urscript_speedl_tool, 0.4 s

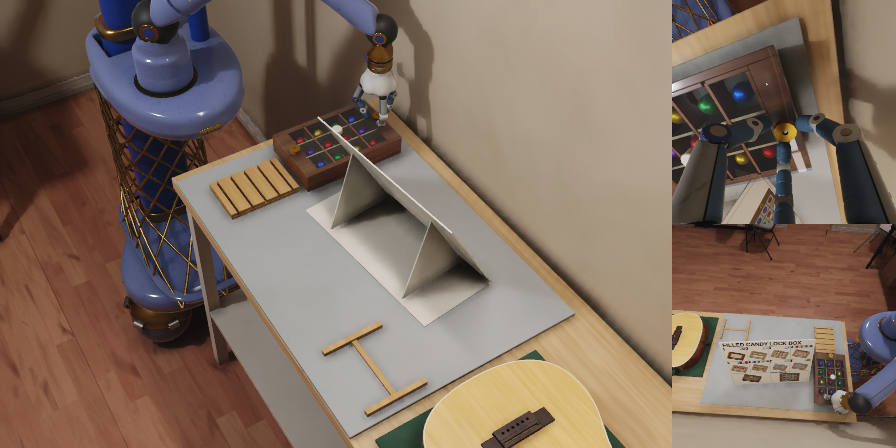R 101 1362 1625, -1 100 0, 96 1 -29, 32, tips 0 -25 146, 21 12 146, -20 11 146. Base. Camera 1441, 0 73 68, 100 0 0

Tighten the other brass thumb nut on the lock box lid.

speedl(in_tool([0.001, -0.016, -0.048, 0.00, 0.00, 0.00]), a=5)
rq_move(160)
set_thumb([0.000, -0.027, 0.000])
set_index([0.021, 0.012, -0.003])
set_middle([-0.029, 0.018, -0.003])
set_base([0.000, 0.000, 0.000])
